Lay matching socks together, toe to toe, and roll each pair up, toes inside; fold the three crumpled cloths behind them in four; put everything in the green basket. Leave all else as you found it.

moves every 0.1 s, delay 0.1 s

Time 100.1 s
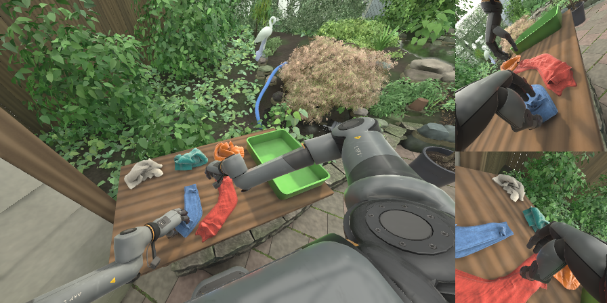C547 R488651351500600500430500572040t517519624i526575625m506575625r485575621e584560322 L453668302509599512441515421041t517482624i526424625m506424625r485426621e383580220

L497507497t500499500i500502500m500502500r500503500
L499507498t500496499i500503499m500502499r500503500
L500508499t500499500i500502500m500503500r500501500
L500508501t500498500m500501500r500503500
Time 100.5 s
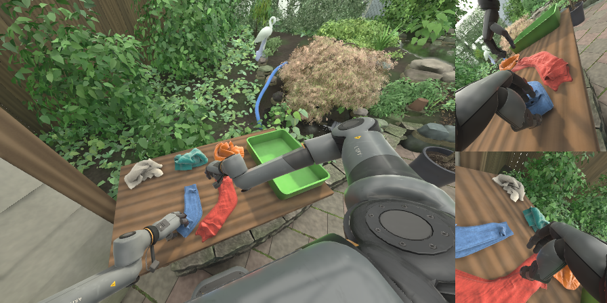C547 R488651351500600500430500572040t517519624i526575625m506575625r485575621e584560322 L452672300509599512441515421036t517479623i526427624m506426624r485430621e384582218

L500508501t500494499i500503500m500502500
L500508500t500499500i500501500r500501500
L501508500t500495499i500503499m500502499r500502500
L500507500t500502501i500499500m500501500r500497500
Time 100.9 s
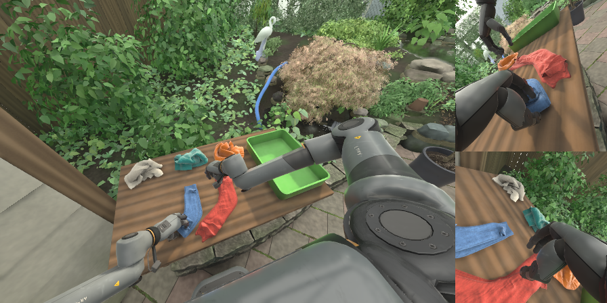C547 R488651351500600500430500572040t517519624i526575625m506575625r485575621e584560322 L452675301509599512441515421030t517475623i526429624m506428624r486432621e385585218

L500505500i500499500
L500503500i500499501
hold
Lt500501500
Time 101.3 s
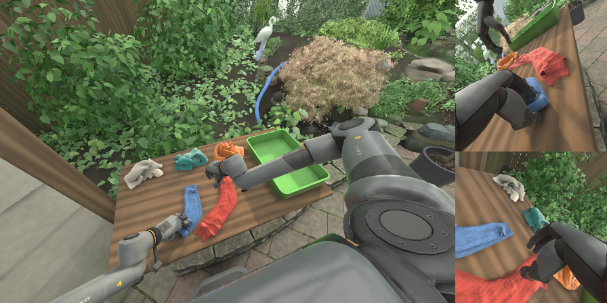C547 R488651351500600500430500572040t517519624i526575625m506575625r485575621e584560322 L452677301509599513441516421031t517477624i526429625m506429624r485429621e386586217

hold
L500501500t500499500i500502500m500502500r500502500
L500501500501500499500t500496499m500501500r501506500
L501501501t500492499i500505499m500501500
R500500500 L501501502502500499500t501488497i499506498m500502499
L501501502503500498500t501492499i500505499r500502500
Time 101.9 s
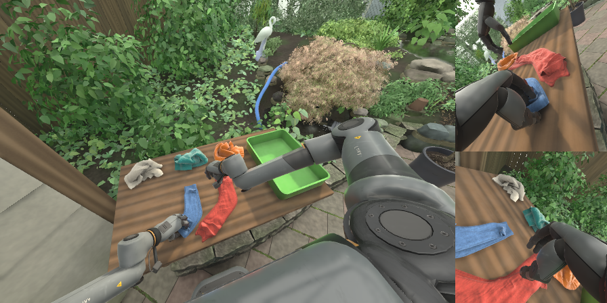C547 R488651351500600500430500572040t517519624i526575625m506575625r485575621e584560322 L453677301510599514441517421027t517474623i526431625m506430624r486433621e387587216

L501500502t501492498i500505499m500503500r500502500
L502500502t500495499m500502500
L503500503499500501500t500495499i500504499m500502500r500502500
L503499503496500503500t500496499i500504499m500502500r500502500
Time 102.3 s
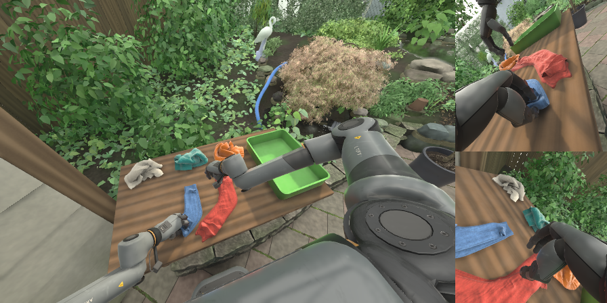C547 R488651351500600500430500572040t517519624i526575625m506575625r485575621e584560322 L453677302512598516442520421012t518464621i525437623m506434624r486436621e388589215

L503498504492500506500t500496499m500502500r500502500
L503498504488500508500i500503500m500502500r500502500e488474548
L503498504486500510500i500503500e491471555
L502497504485500510500t501496499i500503500m500501500r500502500
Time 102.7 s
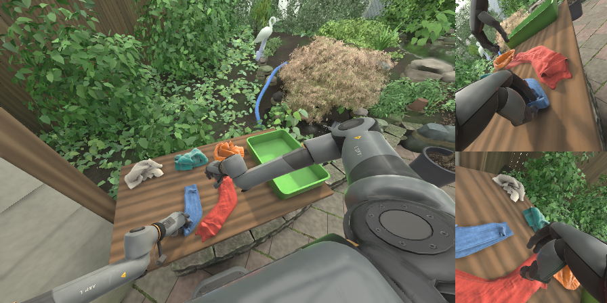C547 R488651351500600500430500572040t517519624i526575625m506575625r485575621e585560322 L454677303504600506440507420008t517462621i525439623m506436623r486438621e385583228

L502498503486500510500i500503499m500502500
L502498502487500509500i500503499r500502500
L502498501489500508500t500495499i500504499
L502498502490500508500
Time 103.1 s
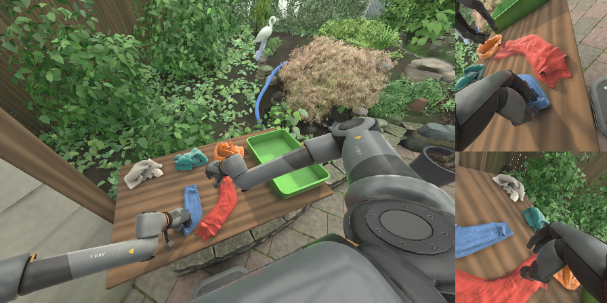C547 R488651351500600500430500572040t517519624i526575625m506575625r485575621e584560322 L454676304489598485441482421006t518462621i525440623m506438623r486440621e385573248

L502499502492500506500m500501500
L501499501494500504500i500504499m500502500r500501500
L501499500497500502500t501494498
L501499500499500501500m500502500r500502500
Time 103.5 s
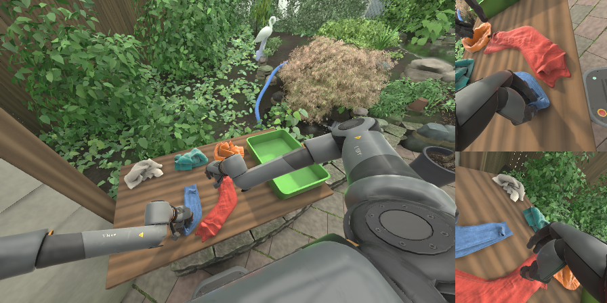C547 R488651351500600500430500572040t517519624i526575625m506575625r485575621e584560322 L454675304480594474444467424006t517461621i525440623m506438623r486441621e388569257

Li500505499
hold
hold
Lt501493498m500502499
hold
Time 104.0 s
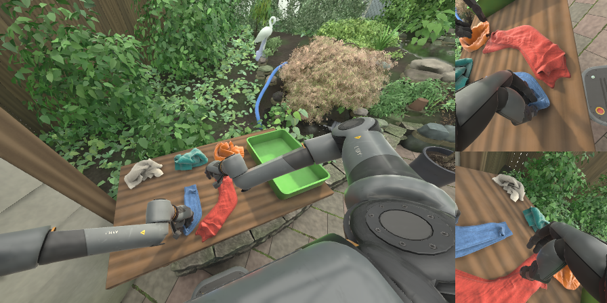C547 R488651351500600500430500572040t517519624i526575625m506575625r485575621e584560322 L455675304479594473444466424005t517461622i525441624m506439624r487443621e389569258

hold
L501498501497500502500m500502500r500501500
L502496503494500504500
L504494505491500506500e513488525
L505493505490500508500i500505499e517487528
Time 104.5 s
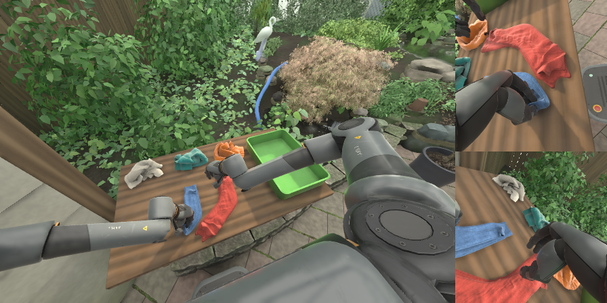C547 R488651351500600500430500572040t517519624i526575625m506575625r485575621e585560322 L455674304477592469445461426004t517461622i525441624m506440624r487443621e391568262

L505492506489500509500
L505493506488500509500t501493498
L505494506488500508500t501492498i500506498m500502499r500501500
L505496506489500508500
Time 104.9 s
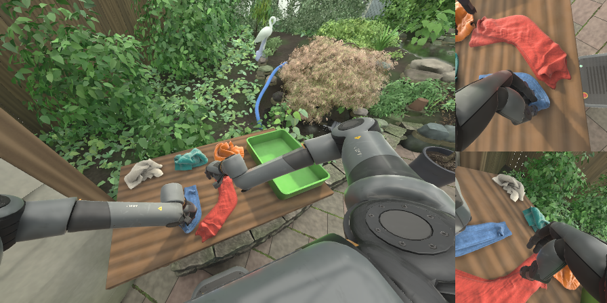C547 R488651351500600500430500572040t517519624i526575625m506575625r485575621e584560322 L456671306466582454451443434004t517461622i525441624m506440624r487444621e399564273

L506499507489499508500m500503499
L506501508489498508500
L507503509489497508500r500501500
L507504510489497507500t501491497i499506498
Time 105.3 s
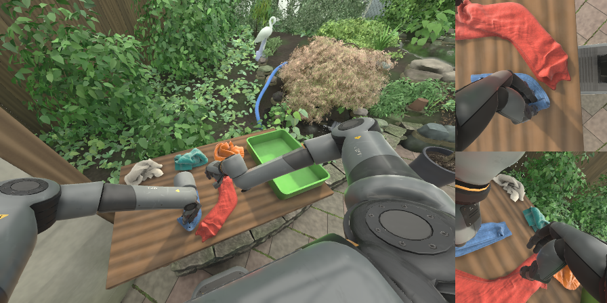C547 R488651351500600500430500572040t517519624i526575625m506575625r485575621e584560322 L458670309457568441460427444004t517461622i525441624m506441623r487445621e410565281

L507504510490496507500
L507504510491496507500
L506503508492496505500
L504502505493497504500
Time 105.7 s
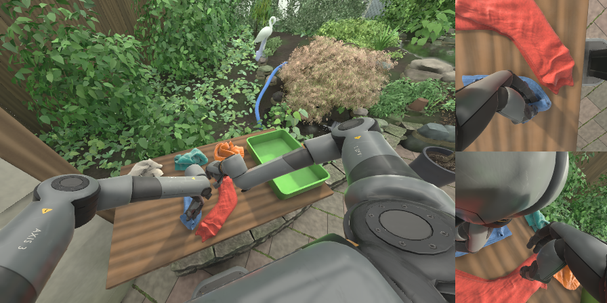C547 R488651351500600500430500572040t517519624i526575625m506575625r485575621e584560322 L461671313455553429472415455003t517461622i525442624m506441623r487445621e423571286

L502501503
L501501501
hold
hold
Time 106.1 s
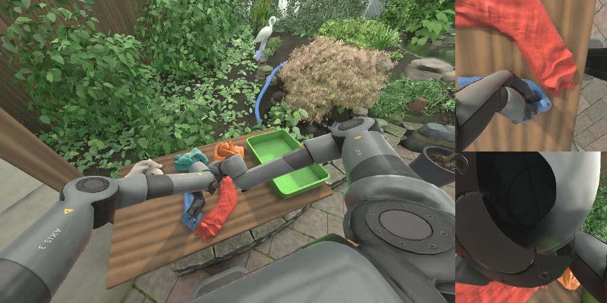C547 R488651351500600500430500572040t517519624i526575625m506575625r485575621e584560322 L462672314455547424476412460003t517461622i525442624m506441623r487445621e430573287

R501500500t500501500i500499500m500499500r500499500
R505500500500501500500t500499500i500501500m500501500r500500499 L500500501504500498500
R509499500500502500500r500501500 L501500503508500495500
R513499500500503500500t500499500i500501500r500501500 L501499503512500493500t501495498i500504499m500501500r500499500e477488497
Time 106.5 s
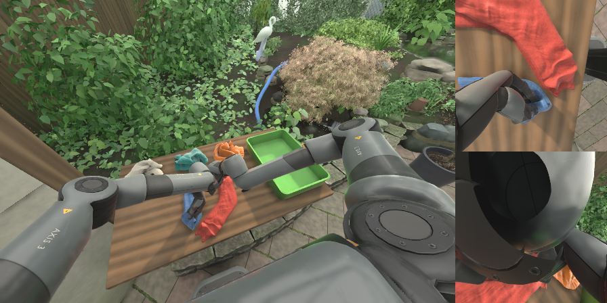C547 R489651351500600500431500572039t517519624i526575625m506575625r485575621e585560321 L462672314455549425475413458003t517461622i525442624m506441623r487445621e428573287

R516499499500504499500 L502499503514500492500t500502500i500499500m500499501r500495500
R519499499500505499500 L502500504516500491500t500508501i500496500m500496501r499491500
R520498500500506500500 L502501504516500490500m500497501r499493500
R522498501500506500500 L502500503516499490500t500511501i501492500m500494500r499492500
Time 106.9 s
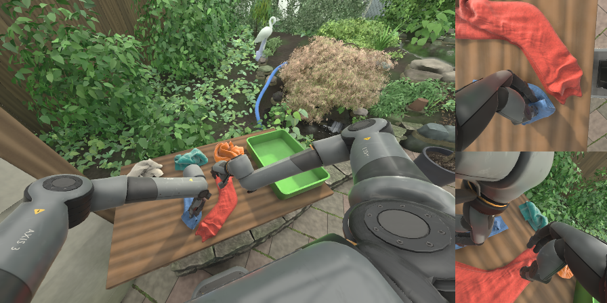C547 R495651351500600500435500576041t517518624i526576625m506576625r485576621e590559319 L464673316462568438465427441007t517464623i525440624m506440624r486441621e418568285

R523499500500506500500 L501500503515499491500t500505501i500497501m500498500r500497500
R524499500500507500500 L501501502514500492500t500505500i500496500m500496500r500496500
R524498500500507500500t500499500i500501500m500501500r500501500 L501501502513500492500i500498500
R524498500500506500500 L501500502513500492500t500502500m500497500r500497500
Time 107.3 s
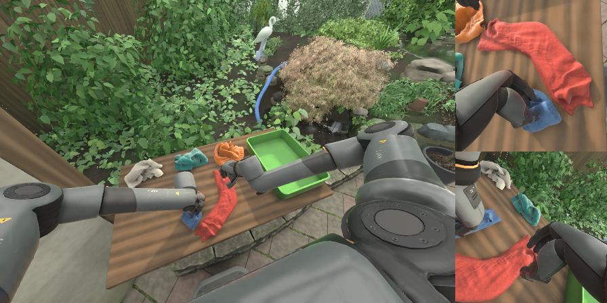C547 R505650351500600500443500582041t517518624i526576625m506576625r485576621e597557314 L465673318473585455457447427021t517472624i525434625m506435624r486435621e407567279

R523499500500506499500 L501500502513500492500t500502500i500498500m500498500
R522499500500506499500t500499500r500501500e510492492 L501500502513500493500t500502500i500498500m500498500r500498500
R521498500500506500500e510491492 L500501501513500493500t500502500i500498500m500497500r500498500e485510480
R519498500500505500500e509491492 L500501501511500493500t500502500i500498500m500498500
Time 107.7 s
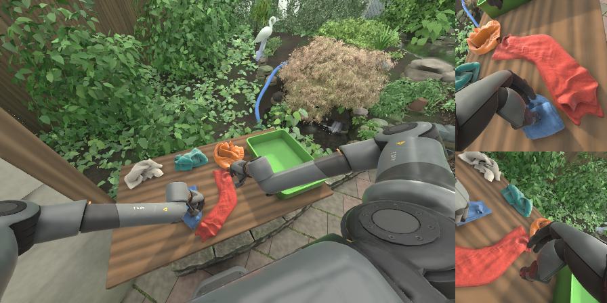C547 R516649351501600500451500587043t517517624i526577625m506577625r485577621e603554310 L466673320483595473452468418026t517475624i525432624m506432625r486432621e399570271

R517499500500505500500t500499500i500501500m500501500r500501500 L500501501510500494500t500502500i500498500m500498500r500498500
R514499500500504500500 L500501501509500495500
R511500500500503500500 L500501501507500496500t500502500i500498500m500499500r500498500
R506500500 L500502501506500497500m500499500
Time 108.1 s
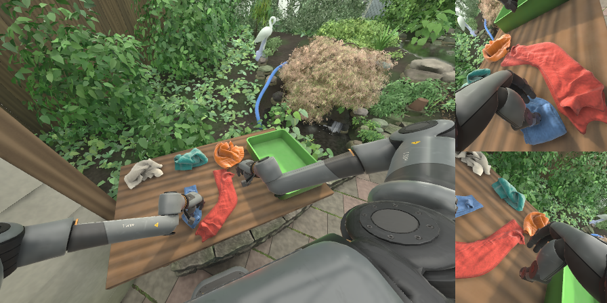C547 R523648351500600500457500591044t516516624i526577625m506577625r485578621e606551306 L467673321492599488450485415031t517477623i526430624m506430625r485429621e394575262

R502500500 L500503501504500497500m500499500
L500503501503500498500m500499500
L500502501503500499500
hold
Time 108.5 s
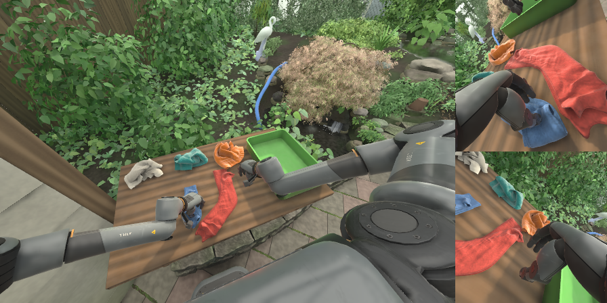C547 R525648351500600500459500591045t516516624i526577625m506578625r485578621e607550305 L467674322496600494449493414034t516478624i526428624m506428625r485428621e393579258

hold
Lt501500500
hold
Lt501501500i500499500m500499500r500499500
L500498500501500499500
L500494500502500498500t500502500i500498500m500498500r500498500
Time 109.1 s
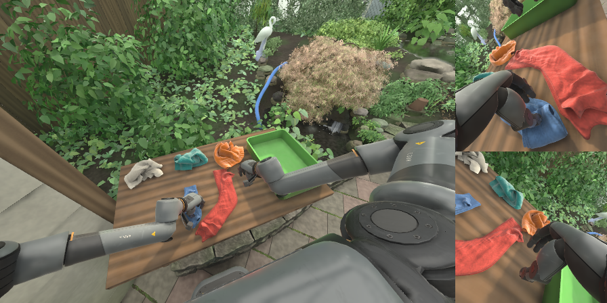C547 R525648351500600500459500591045t516516624i526577625m506578625r485578621e607551305 L467675322497600496449495414035t517479624i526428624m506428625r485428621e393580257

L500491500503500498500
L500489500504500498500t500503500i500498500m500498500r500498500
L500489500504500498500t500501500
L500490500503500498500t500501500i500498500m500498500r500498500
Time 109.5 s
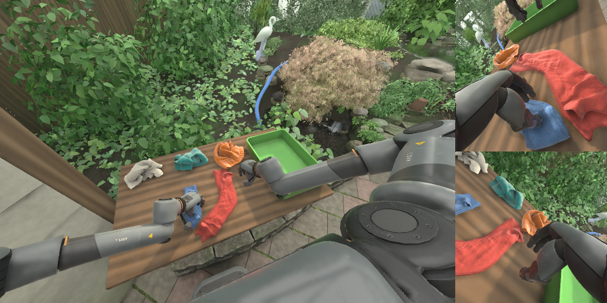C547 R525648351500600500459500591045t516516624i526577625m506578625r485578621e607551305 L467671322500600500449500414039t517481624i526426624m506426625r485426621e391580253

L499492498503499498500
L497493495504499498500t500501500
L494494490504498498500
L493495486503496498500t500502500i500499500m500499500r500499500
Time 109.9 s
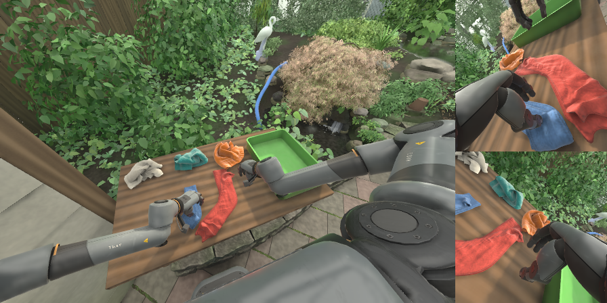C547 R525648351500600500459500591045t516516624i526577625m506578625r485578621e607550305 L466667321502600505450506414041t517482624i526424624m506424625r485424621e389580248

L491496484503495498500t500501500
L491496484503495498500t500502500i500499500m500498500r500498500
L492496486503496499500t500501500i500499500m500499500
L494497489503497499500
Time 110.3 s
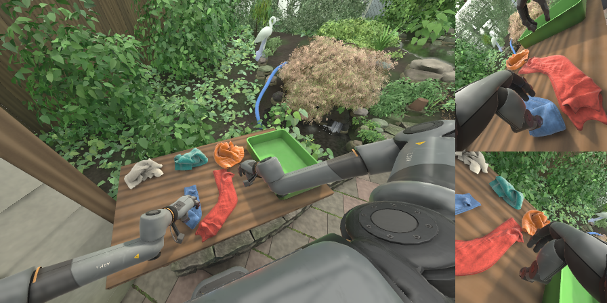C547 R525648351500600500459500591045t516516624i526577625m506578625r485578621e607550306 L463665315505599510456511411044t517483624i526423624m506423625r485423621e386582237

L496499494
hold
hold
L500500500
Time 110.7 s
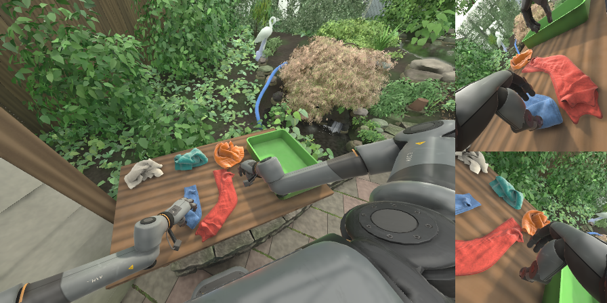C547 R525648351500600500459500591045t516516624i526577625m506578625r485578621e607551306 L461664312506599513459514410045t517484624i526423624m506422625r485422621e386583232

hold
L500501499500501500500t500499500i500501500m500501500r500501500
L498502498501502500500
L497504497501504499500t500498500r500502500
